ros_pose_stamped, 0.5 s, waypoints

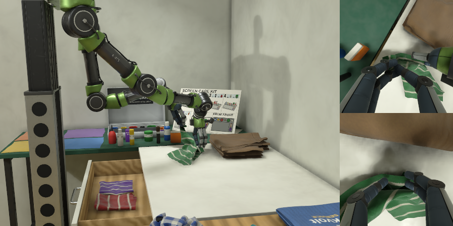R 625 65 843, 3 -4 -100, 23 -97 5, 35, tips 0 -27 146, 12 26 147, -12 25 146. L 554 162 935, 37 3 -93, 40 -91 13, 0, tips 0 4 144, 12 -6 147, -12 3 144. Base. Camera 227 -1750 1326, 13 98 -17, 99 -14 -2
right_pose: {position: {x: 0.6253, y: 0.0649, z: 0.8425}, orientation: {x: 0.993, y: 0.115, z: 0.015, w: 0.022}}
right_gripper: {position: 0.0350}
right_thumb: {thumb_x: 0.0000, thumb_y: -0.0266, thumb_z: 0.1455}
right_index: {index_x: 0.0115, index_y: 0.0258, index_z: 0.1467}
right_middle: {middle_x: -0.0115, middle_y: 0.0252, middle_z: 0.1462}
left_pose: {position: {x: 0.5540, y: 0.1621, z: 0.9345}, orientation: {x: 0.959, y: 0.212, z: 0.188, w: 0.026}}
left_gripper: {position: 0.0000}
left_thumb: {thumb_x: 0.0000, thumb_y: 0.0042, thumb_z: 0.1441}
left_index: {index_x: 0.0115, index_y: -0.0059, index_z: 0.1466}
left_middle: {middle_x: -0.0115, middle_y: 0.0033, middle_z: 0.1441}
base: {forward: 0.0000, left: 0.0000, turn_left: 0.000}

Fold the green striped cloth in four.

right_pose: {position: {x: 0.6224, y: 0.0662, z: 0.8225}, orientation: {x: 0.992, y: 0.121, z: 0.015, w: 0.026}}
right_gripper: {position: 0.0352}
right_thumb: {thumb_x: 0.0000, thumb_y: -0.0270, thumb_z: 0.1456}
right_index: {index_x: 0.0115, index_y: 0.0266, index_z: 0.1467}
right_middle: {middle_x: -0.0115, middle_y: 0.0251, middle_z: 0.1463}
left_pose: {position: {x: 0.5535, y: 0.1618, z: 0.9352}, orientation: {x: 0.959, y: 0.212, z: 0.188, w: 0.025}}
left_gripper: {position: 0.0006}
left_thumb: {thumb_x: 0.0000, thumb_y: -0.0247, thumb_z: 0.1237}
left_index: {index_x: 0.0115, index_y: 0.0207, index_z: 0.1313}
left_middle: {middle_x: -0.0115, middle_y: 0.0219, middle_z: 0.1322}
base: {forward: 0.0003, left: 0.0003, turn_left: 0.000}
